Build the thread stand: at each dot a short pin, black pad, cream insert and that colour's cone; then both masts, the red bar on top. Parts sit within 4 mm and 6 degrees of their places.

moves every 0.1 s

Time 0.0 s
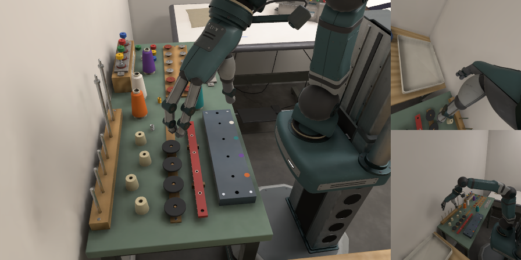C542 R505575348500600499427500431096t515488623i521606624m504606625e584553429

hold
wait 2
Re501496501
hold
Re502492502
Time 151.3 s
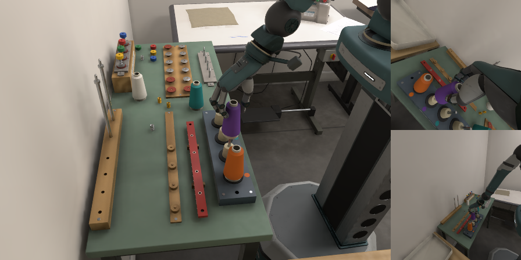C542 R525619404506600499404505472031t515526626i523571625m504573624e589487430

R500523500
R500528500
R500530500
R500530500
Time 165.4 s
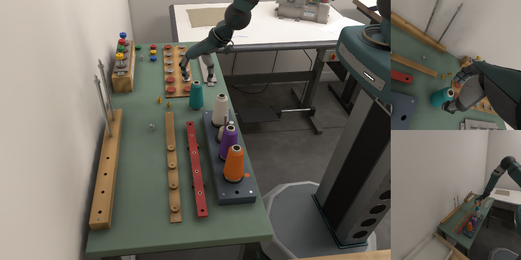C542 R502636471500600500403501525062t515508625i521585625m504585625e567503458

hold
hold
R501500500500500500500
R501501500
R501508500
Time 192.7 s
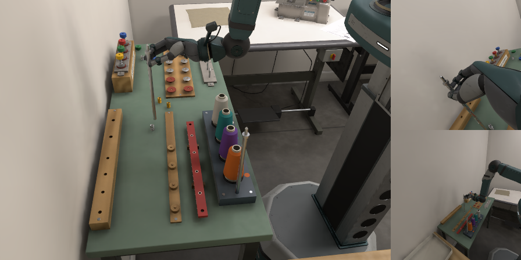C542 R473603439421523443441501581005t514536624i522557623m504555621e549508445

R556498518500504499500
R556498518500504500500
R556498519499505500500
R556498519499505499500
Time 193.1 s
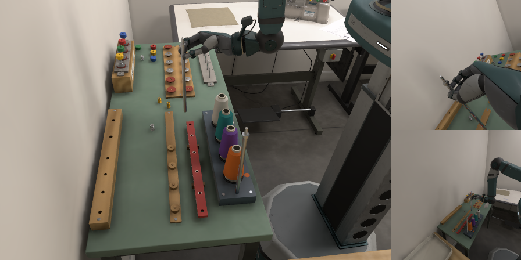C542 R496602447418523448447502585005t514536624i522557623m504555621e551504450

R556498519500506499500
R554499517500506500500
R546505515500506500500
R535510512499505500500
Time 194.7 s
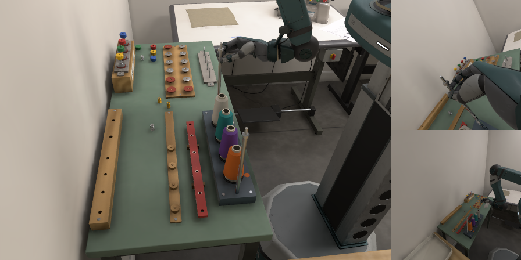C542 R520610456413524457456501590005t514536624i522557623m504555621e547517459

R501501500501500501500
R501501500501500501500
R500501500501500501500
R500500500
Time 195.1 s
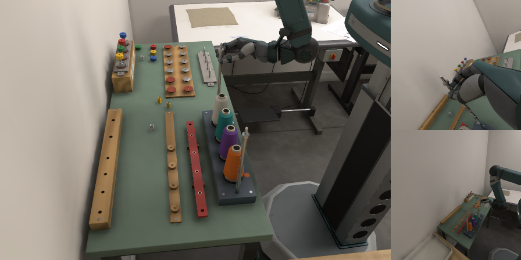C542 R520610456413523457456499590005t514536624i522557623m504555621e546519459

hold
hold
R500500500
hold
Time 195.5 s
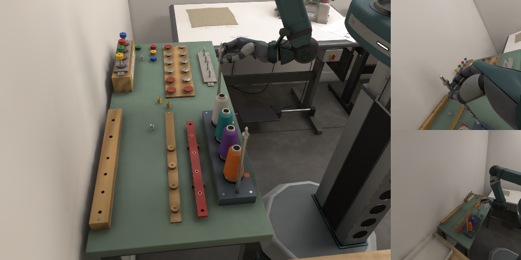C542 R520610456413523457456499590005t514536624i522557623m504555621e546519459

R500501500
R500502500
R500503500
R500503500
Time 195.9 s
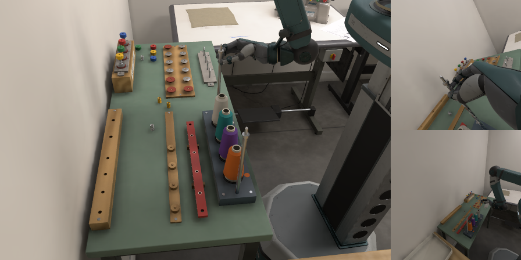C542 R520611456413523457456499590005t514536624i522557623m504555621e546520459

hold
hold
hold
R500502500
R500506500
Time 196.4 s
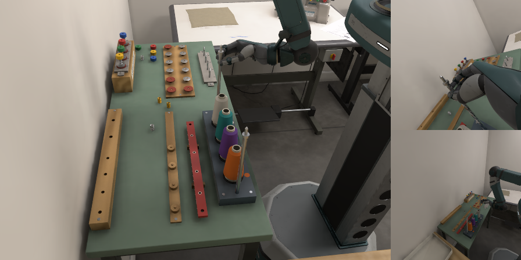C542 R520612456413523457456499590005t514536624i522557623m504555621e545521460

R500509500
R501510500
R501510500
R501509500
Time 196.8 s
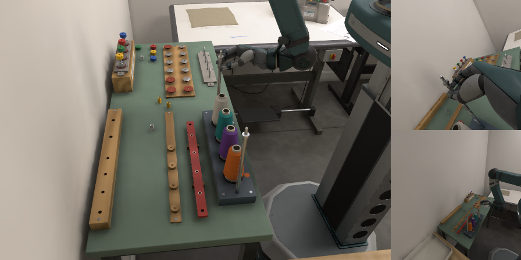C542 R520617456413523457456499590005t514536624i522557623m504555621e544526460

R500506500
hold
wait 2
Rt500504499i500498499m500498499
Rt501500500i500499500m500499500
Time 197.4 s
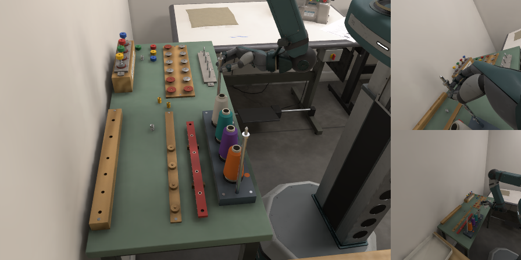C542 R520618456413523457456499590005t514536624i522557623m504555621e544527460

Rt500498500i500502500m500502500
Rt500496499i500504500m500505500
Rt500497499i500504500
Rt500494500i500503501m500503501
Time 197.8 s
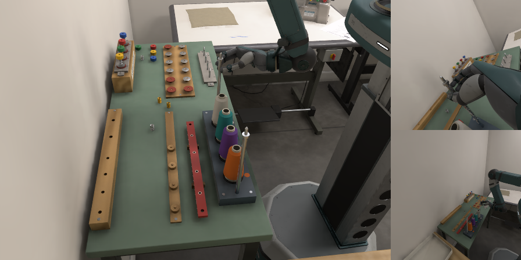C542 R520618456413523457456499590012t514532624i522560623m504559621e544527460

Ri499502502m500503503
R501500500t500491501i499508502m500509504
R506500505500502500500t501488500i499513501m500514503
R510499509500503499500m500512502
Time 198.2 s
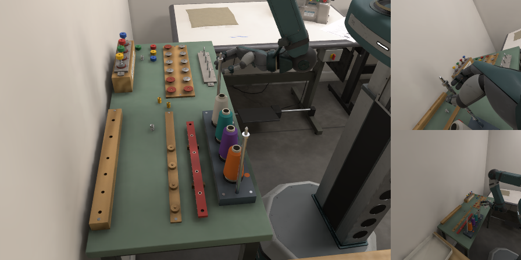C542 R521618456412523458456499590031t515523625i521569625m504569625e544528460

R503493504503501497500i500507501
R491487495506497494500t500498500m500503500
R478482485509493491500i500501500
R470480479511490489500
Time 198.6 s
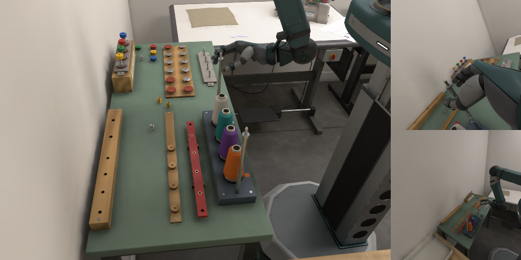C542 R518614455416533457453496588043t515517624i521576626m504576625e547517459

R466478476511489489500
R465478475511489490500
R465478475511489490500
R465478475512488490500
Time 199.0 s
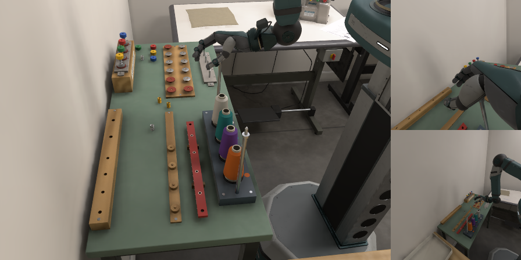C542 R504606445430552451439491579044t515517624i521576625m504576625e556496450

R467480474512488490500
R469484474512488490500
R474492475511488491500
R480501476511488491500
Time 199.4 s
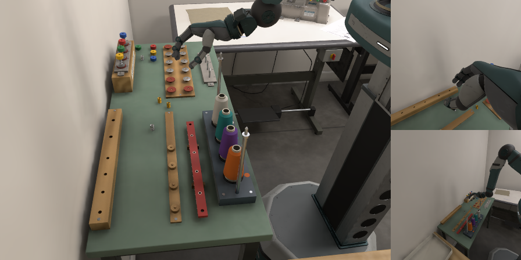C542 R492600435446569451425488565044t515517624i521576625m504576625e564484443

R487511477512488491500
R493518477512488491500
R499527478511488492500
R504534478511488492500
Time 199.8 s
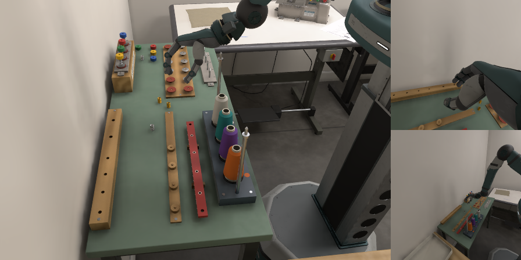C542 R489607425463582456414488549044t515517624i521576625m504576625e563486439

R506538479511487492500
R508539478511486492500
R508539479511486493500
R508538479510486493500
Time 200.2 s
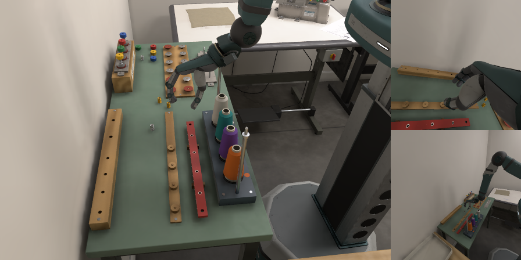C542 R493624417481592465405491530044t515517624i521576625m504576625e556495434

R508538479510486493500
R508538478510486493500
R508538479510486494500
R508538479509486494500
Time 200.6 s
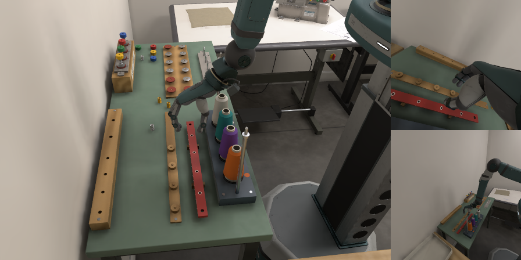C542 R497640409496597476400498509044t515517624i521576625m504576625e551506427

R508536480509486494500
R507532482508487495500
R506525486506490496500
R504517490504493497500
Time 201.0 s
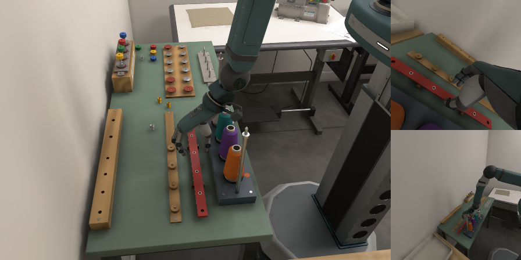C542 R500654402507599488401506491044t515517624i521576625m504576625e548516422

hold
R501502498
hold
R500500500
R500501500
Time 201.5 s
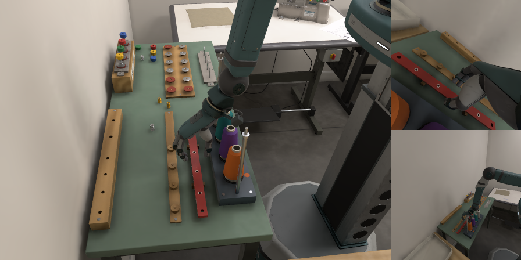C542 R501656401508599489401507489044t515517624i521576625m504576625e548517420

R500507500
R500514500
R500518500
R500517500
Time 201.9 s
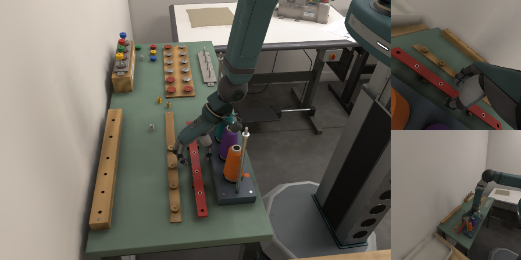C542 R501661401508599489401507489044t515517624i521576625m504576625e547522420

R500510501
hold
hold
R500500500
Rt501508500i500496500m500496500
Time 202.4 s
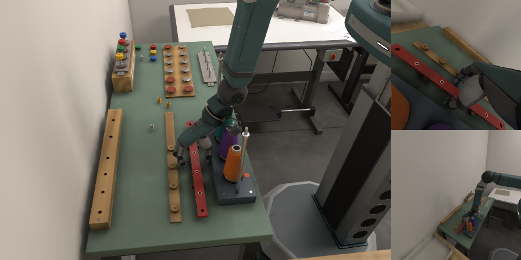C542 R501663401508599489401507489044t515517624i521576625m504576625e546524420

Rt500506501i502497501m500497501
Rt500509500i502493499m500493498
Rt500509500i501493499m500493498
Rt501510499i500493499m500493498
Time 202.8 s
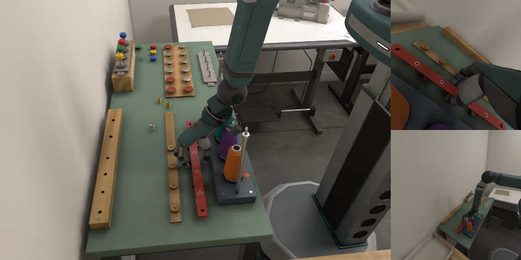C542 R501663401508599489401507489027t515527625i523569625m504569624e546524420

Rt501510499i499494499m500494499
Rt501511498i499494498m500494498
Rt501511498i499493498m500494498
Rt500511498
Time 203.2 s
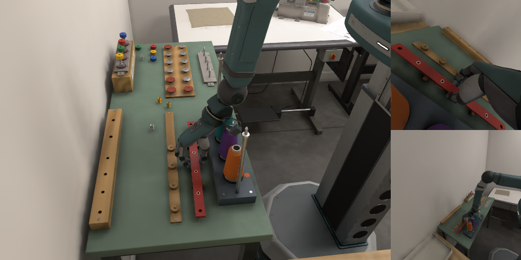C542 R501663401508599489401507489020t516531625i522566624m503565623e546524420

Rt499511498
Rt498511497m501495498
hold
hold
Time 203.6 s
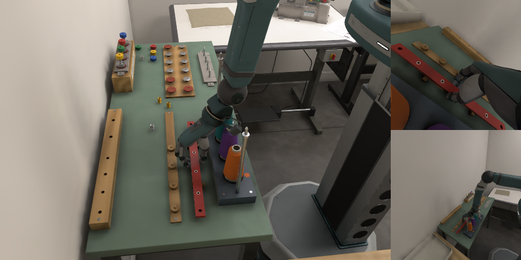C542 R501663401508599489401507489019t515531625i522565624m504565623e546524420

R500493500
R500484500
R501474501
R503467502
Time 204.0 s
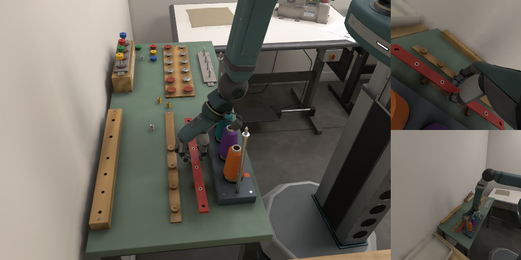C542 R501657401508599489401507489019t514531625i522565624m504565623e548519420

R505459502
R506454503
R508450504
R509448505501500499500
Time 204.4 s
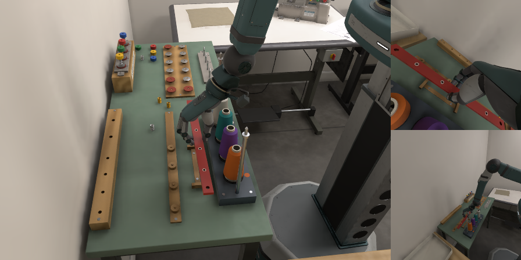C542 R503639402508599489401507489019t514530625i522565624m504565623e554502423

R509447505
R508447504
R508448504501500499500
R509447504
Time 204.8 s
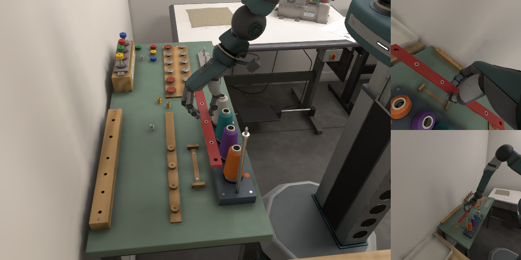C542 R507617404509599490401507489019t514530625i522565624m504565623e567484427

R510447505
R512449507501500499500
R520457511
R528469515501501499500
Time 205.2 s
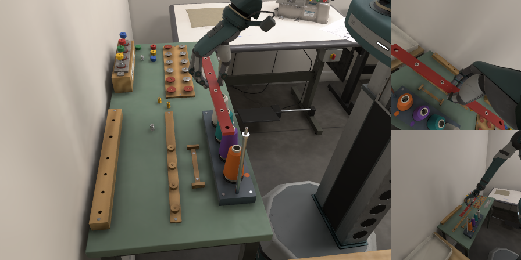C542 R512597408509599491401508489019t514530625i522565624m504565623e584470432

R531489516500502499500
R528506515500502499500
R517516510
R506517504
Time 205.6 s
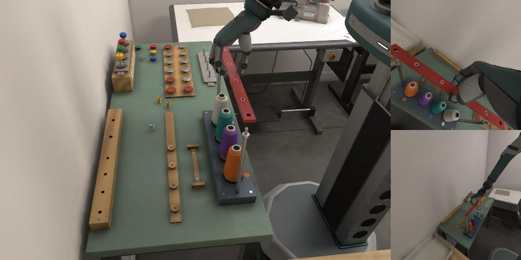C542 R523597413510599491401509491019t514530625i522565624m504565623e590466434

R500511501
hold
R500500500500500500500
hold
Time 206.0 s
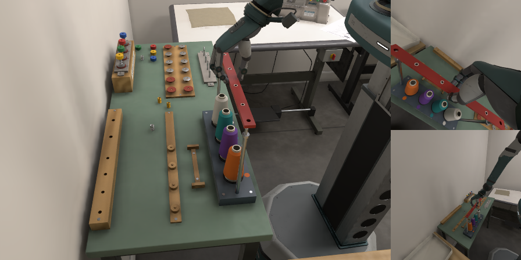C542 R523600413510599491401509491019t514530625i522565624m504565623e587468434

hold
R499503500500500499500
R499506500500501498500
R499507500500501498500
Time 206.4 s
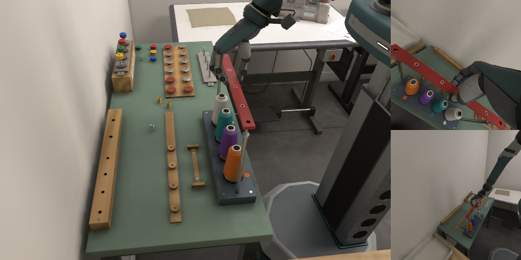C542 R523601413511599491401510492019t514530625i522565624m504565623e586468434

R500507500
R500506500
R501506500
R500507500
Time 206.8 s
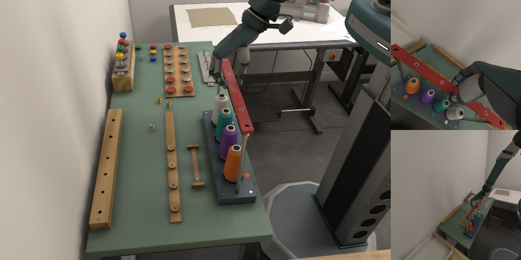C542 R523604413512599491401511492019t514530625i522565624m504565623e584470433

R500508500
R500509500
R500508500
R500505500
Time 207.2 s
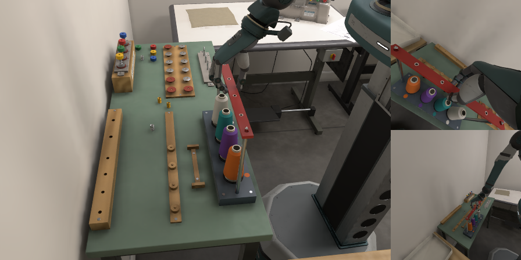C542 R523607413512599491401511492019t514530625i522565624m504565623e580472432

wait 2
Rt500508498i500496499m500496499
Rt500503500i500499500m500499500
Rt500499500i500501500m500501500
Rt500497500i500503500m500503500
Rt500495499i500505500m500505500
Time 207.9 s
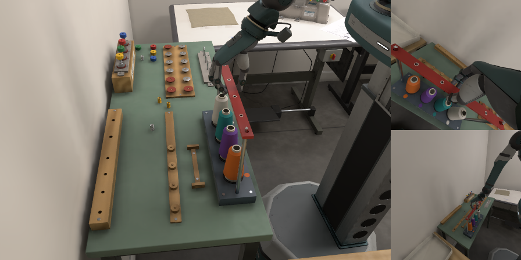C542 R523608413512599491401511492023t514528626i522566624m504567623e580472432

Rt501485499i500513501m500513501
Rt501489499i499509501m500509501
Rt501494499i499504500m500503501
R500499500t500496500i499503500m500502501
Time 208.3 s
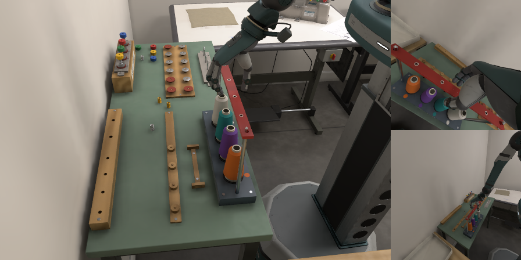C542 R523608413512599491401511492045t515517624i522576625m504577625e580472432

R500493500t500485500i500515500m500514501
R501485501t500481500i500519500m500519500
R503476501m500515500
R506469502
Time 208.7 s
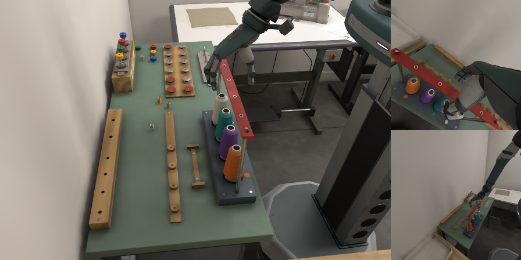C542 R524602414512599491401511492079t515500625i521594625m504594625e585469433

R512463504i500502500
R518462505
R522465506
R521470506
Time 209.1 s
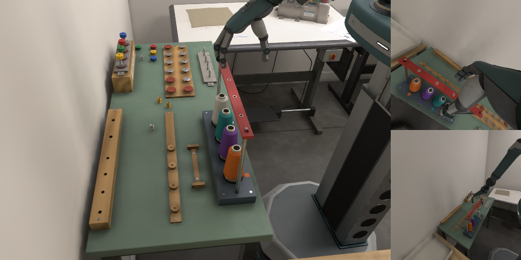C542 R530587415512599491401511492083t515497624i521596625m504596625e603461438

R516477505
R511485503
R505493501
hold
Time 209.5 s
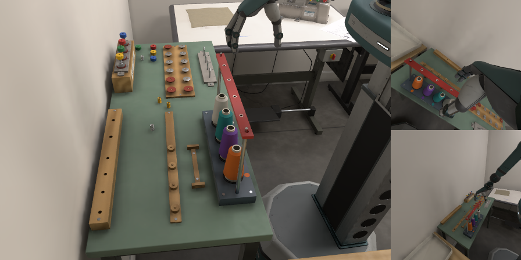C542 R536580417512599491401511492083t515497624i521596625m504596625e614459440

hold
R500500500
hold
hold
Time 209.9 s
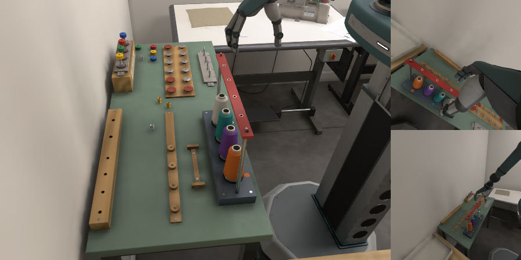C542 R536580417512599491401511492083t515497624i521596625m504596625e614459440

hold
hold
hold
hold
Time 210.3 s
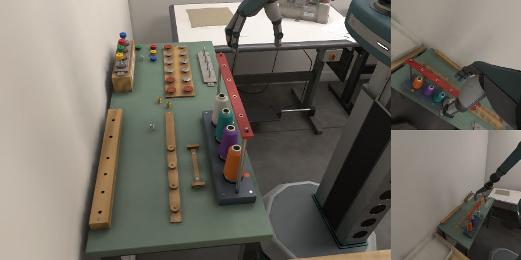C542 R535580417512599491401511492083t515497624i521596625m504596625e614459440

hold
hold
hold
hold
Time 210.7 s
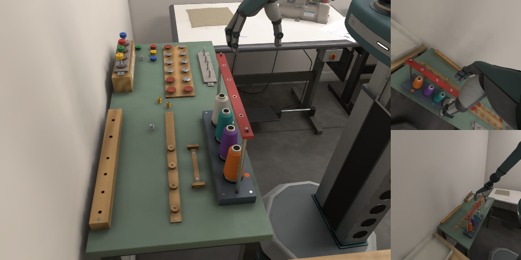C542 R535580417512599491401511492083t515497624i521596625m504596625e614459440

done
